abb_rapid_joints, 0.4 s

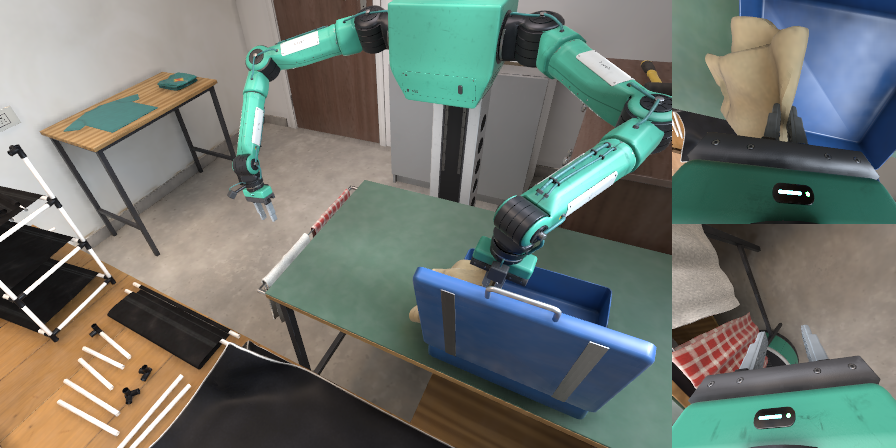R joints 65 65 -106 82 -78 43 -168, 528 -474 692, 7 25 -96, -7 -96 -26, 51. L joints 78 46 -87 74 91 -79 -153, 690 341 895, -1 -14 -99, 0 99 -14, 10. Torso joints 653. Base. Camera 1311 429 1610, -60 -46 -65, -52 84 -11
T_ROB_R: MoveAbsJ [65.4,65.3,-106.0,81.6,-77.9,43.1,-167.8], vmax, fine, tool0;
T_ROB_R: g_MoveTo 50.7;
T_ROB_L: MoveAbsJ [78.5,46.3,-87.5,74.2,91.1,-78.9,-153.1], vmax, fine, tool0;
T_ROB_L: g_MoveTo 10.4;
Set_torso [652.5];
Set_base [0.0,0.0,0.0];

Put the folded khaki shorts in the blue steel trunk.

T_ROB_L: MoveAbsJ [77.0,47.5,-87.1,72.4,90.9,-78.0,-156.2], vmax, fine, tool0;
T_ROB_L: g_MoveTo 5.7;
